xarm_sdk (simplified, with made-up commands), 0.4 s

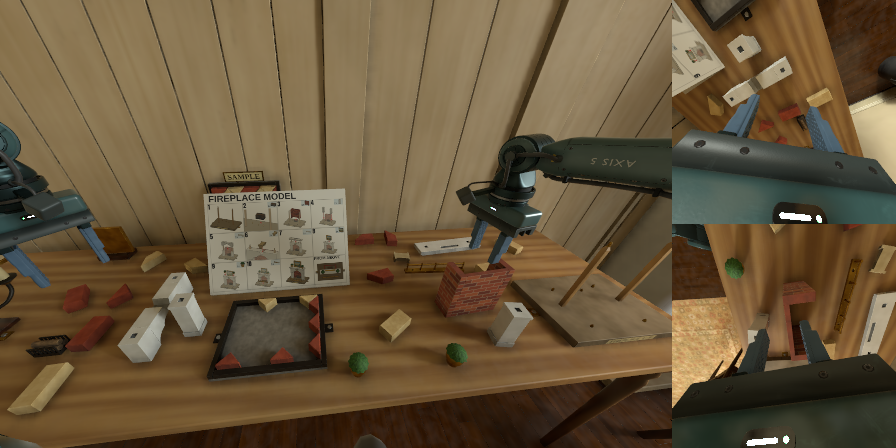R 546 -263 228, 0 0 -100, 92 39 0, 42. L 350 495 272, 0 0 -100, -87 49 0, 64. Base. Camera 119 11 535, 85 11 -52, 13 -99 0
right.set_servo_cartesian([545.7, -262.9, 228.5, -179.8, 0.0, 112.6])
right.set_gripper_position(327)
left.set_servo_cartesian([349.5, 495.0, 271.5, -180.0, -0.2, -119.1])
left.set_gripper_position(491)
base.move(0.0, 0.0, 0.0)

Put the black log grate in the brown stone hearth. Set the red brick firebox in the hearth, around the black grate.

right.set_servo_cartesian([556.4, -270.0, 183.9, -180.4, 0.4, 107.2])
left.set_servo_cartesian([341.4, 587.1, 212.6, -179.8, 0.1, -99.6])
base.move(-0.1, -0.1, 0.0)
